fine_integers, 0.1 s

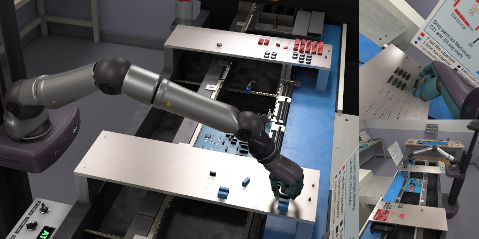R 821 -17 262, 3 0 -100, 100 0 3, 15, tips 15 26 125, 15 68 126, 7 43 74, -10 40 66, -21 39 59. Base. Camera 826 -1076 1196, -22 79 -57, 96 28 1
82072,-1728,26168,22144,22057,340,1480,1537,2588,12466,1528,6792,12564,657,4344,7389,-1012,4014,6591,-2149,3882,5942,0,0,0

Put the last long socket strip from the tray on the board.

82088,-1727,26122,22142,22054,344,0,1536,3302,12263,1621,6057,12358,657,4344,7089,-1012,4014,6291,-2049,3882,5742,2,-2,0
